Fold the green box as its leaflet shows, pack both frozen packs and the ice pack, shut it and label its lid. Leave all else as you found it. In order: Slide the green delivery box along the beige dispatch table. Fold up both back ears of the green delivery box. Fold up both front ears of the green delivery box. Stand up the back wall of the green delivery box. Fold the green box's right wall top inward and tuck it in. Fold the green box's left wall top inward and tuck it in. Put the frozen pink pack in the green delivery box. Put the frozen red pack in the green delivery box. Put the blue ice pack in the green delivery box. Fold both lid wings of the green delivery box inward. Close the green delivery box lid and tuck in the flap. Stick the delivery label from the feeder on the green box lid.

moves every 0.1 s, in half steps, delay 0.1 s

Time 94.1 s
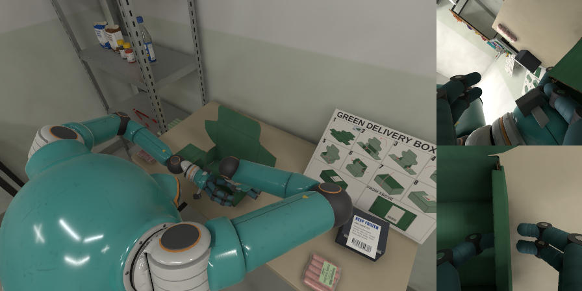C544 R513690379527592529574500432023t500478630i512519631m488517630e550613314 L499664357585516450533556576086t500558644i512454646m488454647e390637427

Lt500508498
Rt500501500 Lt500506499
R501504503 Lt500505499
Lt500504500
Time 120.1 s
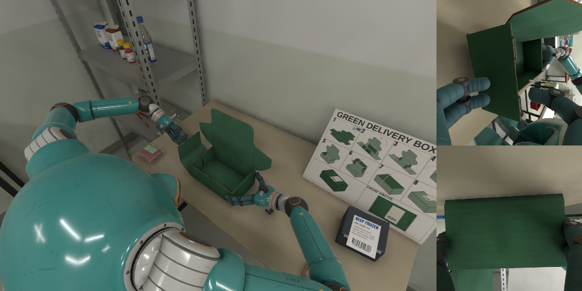C544 R506686379430534563433500425126t500416640i512572647m488574645e547641272 L450665427569556454532420449046t500532630i512469631m488468631e343620422

L484508516
hold
hold
L500534500
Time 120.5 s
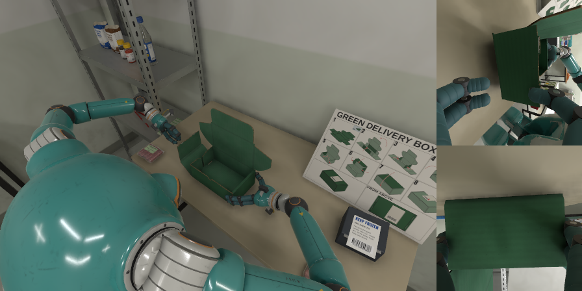C544 R506686379430534563433500425126t500416640i512572647m488574645e547641272 L444668432569556454531420449046t500532630i512469631m488469631e341620421

L503564499
Rt500523509i500474506 L522568480
L546552459502500501500
L561530445
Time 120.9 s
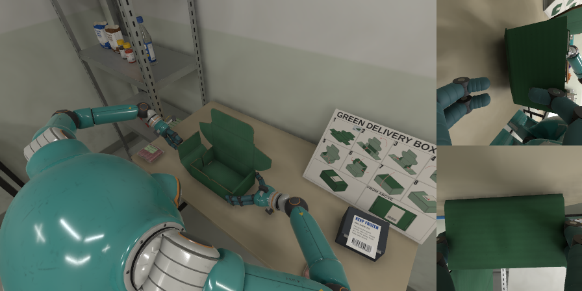C544 R506686379430534563433500426126t500416640i512572647m488574645e547641272 L446678431569556454531419450046t500532630i512469631m488469631e343627420

L565506444
L557488450500500500500
L549478455
L543478462
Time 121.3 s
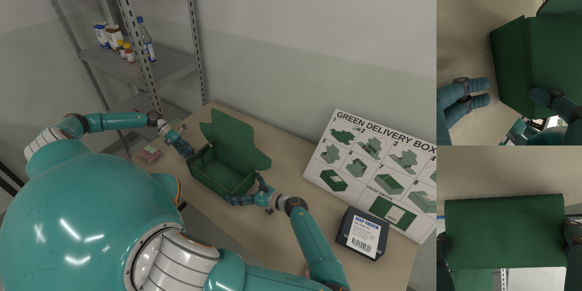C544 R506686379430534563433500426126t500415640i512572647m488574645e547641272 L459680419569556454531420449046t500532629i512469631m488469631e349631422

L536482468e521492513
L527490477
L518496485
L510500491
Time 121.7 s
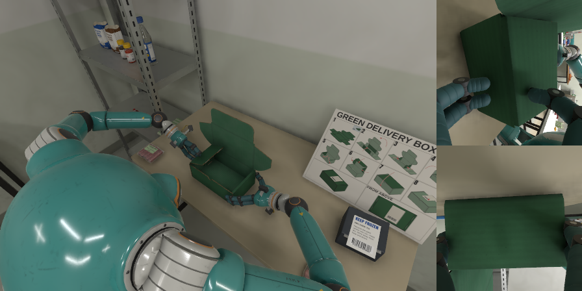C544 R506686379430534563433500426126t500415639i512572647m488574645e547641272 L466676412569556454531420449045t500532629i512469631m488469631e354630424

hold
hold
hold
L504508501515496511500t500499501i500505500m500505500
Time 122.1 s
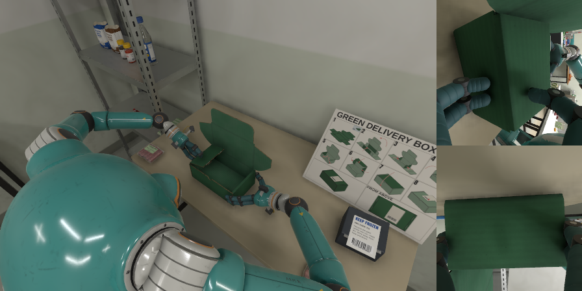C544 R506686379430534563433500426126t500415639i512572647m488574645e547641272 L468676411569556454531420449046t500532629i512469631m488469631e355630424

L509516503532492524500
L513518506541488529500t500498500i500505500m500505500
L513522506544486532500i500501500m500501500
L514524509546484533500t500495498i500502499m500502499
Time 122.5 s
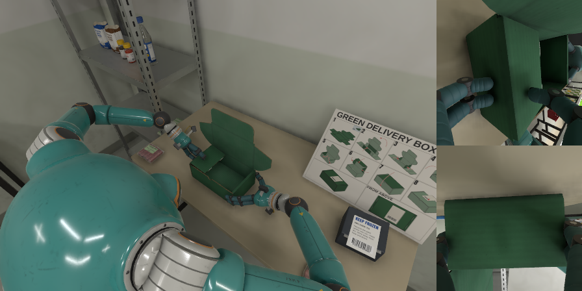C544 R506686379430534563433500426126t500415639i512572647m488574645e547641272 L469679412562572470544436437041t500532630i512473631m488473631e359623429

L514526513547482531500t500495499
L513524517545480528500t500495499i500502499m500502499
L513522517544480526500t500497500i500503500
Ri500474506m500487504 L513520519540482524500t500497500i500502500m500502500
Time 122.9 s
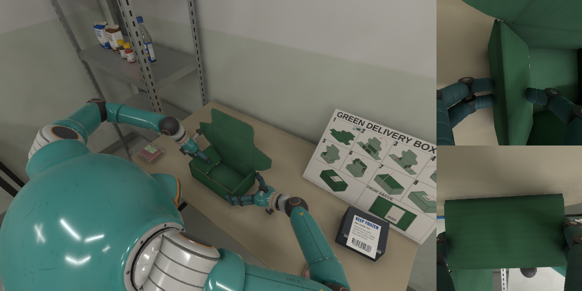C544 R506686379430534563433500426126t500415639i512572647m488574645e547641272 L471685415545589504563471428036t500528628i512475630m488475630e373623432

L508516520535482522500t500497500i500502500m500502500
L504512518526486517500t500496500i500502500m500503500
L501508517517490512500t500496499i500503499
L497504514t500495499i500503499m500503499
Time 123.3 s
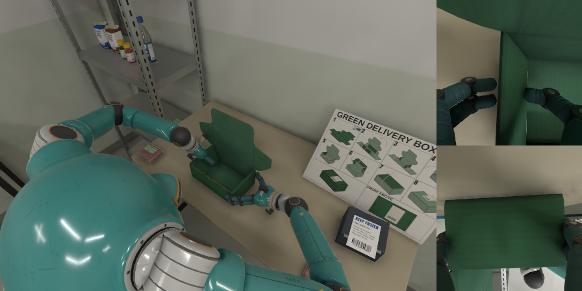C544 R506686379430534563433500426126t500415639i512571647m488574645e547641272 L473688419529590532574500433031t500526629i512477630m488477630e388627431

L497502509502500501500t500495499m500503500
L498500506t500495499i500502500
Lt500494498
R500500500500500500500 L500500500t500493498i500503500m500503500
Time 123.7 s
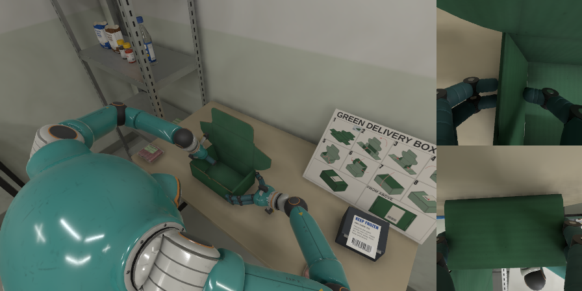C544 R506686380430534563433500426126t500415639i512571647m488573645e547641272 L473688420527590535575503434028t500525629i512480629m488481629e390628431

Lt500492497i500504499m500503499
Lt500492497i500504499m500504499
Lt500492497i500504499m500505498
Lt500492497i500505499m500505498
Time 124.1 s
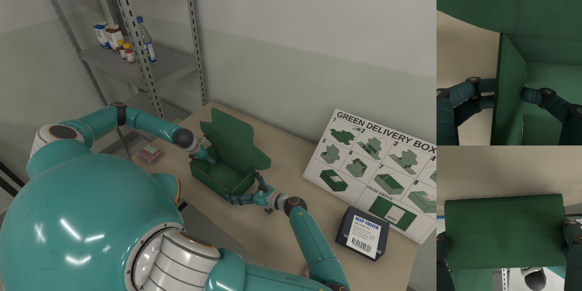C544 R506686380430534563433500426126t500415639i512571647m488573645e547641272 L473688420527590536576503435023t500522629i512482629m488482629e390628431

L499502502t500491496m500506498
L498502506t500490496i500506498m500506498
L497500508498500499500i500506498m500507498
L498500506497502497500t500489495i500506498
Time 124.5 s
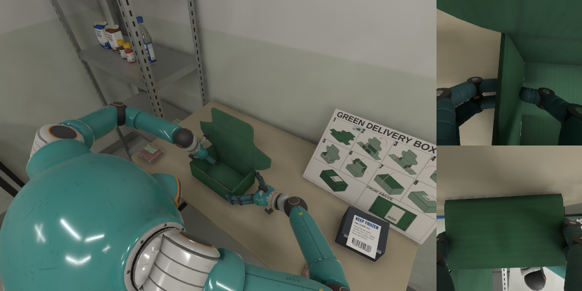C544 R506686380430534563433500426126t500415639i512571647m488573645e547641272 L473688421527590535575503434019t500520629i512484629m488484629e390628431

L499498504495504496500t500489494i500506498m500507498
Lt500488494i500506498m500507498
L497498501t500488493i500507498m500507497
Lt500487493i500507498m500508497
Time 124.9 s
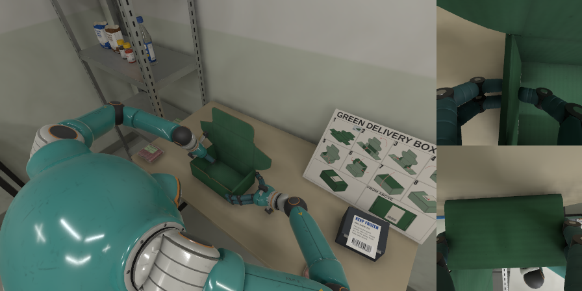C544 R506686380431534564432500426126t500415639i512571647m488573645e547641272 L473688421529590532574500433014t500518629i512487628m488487629e387627432

Lt500487493i500508498m500508497
Lt500486492i500508497m500509497
Lt500485491i500509497
Lt500485490m500510496
